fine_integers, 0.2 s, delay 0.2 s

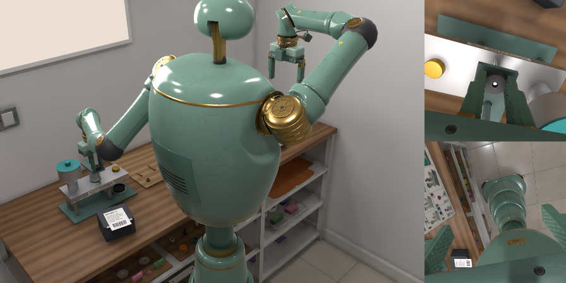R 347 25 582, 0 0 -100, 0 -100 0, 110. L -134 580 200, 0 0 -100, -100 -3 0, 23. Base. Camera -766 -837 1113, 58 65 -48, 74 -68 -3
34717,2535,58178,-31408,4,29,11000,-13401,58038,19992,22569,-21833,83,2335,0,0,0

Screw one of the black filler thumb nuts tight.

34697,2610,58184,-31412,4,24,11000,-13515,58113,19961,22525,-21875,88,3434,1,3,0
